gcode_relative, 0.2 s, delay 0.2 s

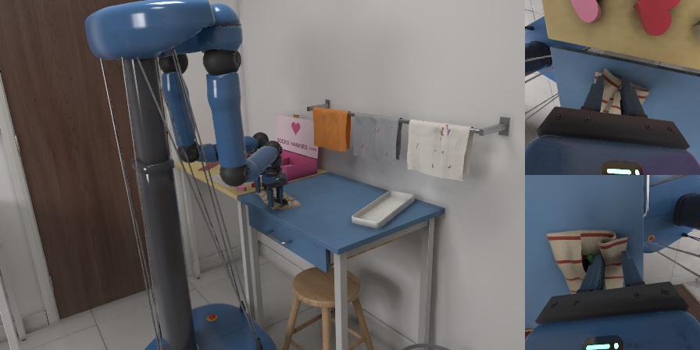R 355 -28 811, -1 0 -100, -100 0 1, 33. L 405 160 811, -4 0 -100, 100 0 -4, 32. Base. Camera -519 -1444 1431, 48 83 -29, 85 -52 -7

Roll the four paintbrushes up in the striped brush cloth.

T1 G91 G1 X0.1 Y0.2 Z-0.5
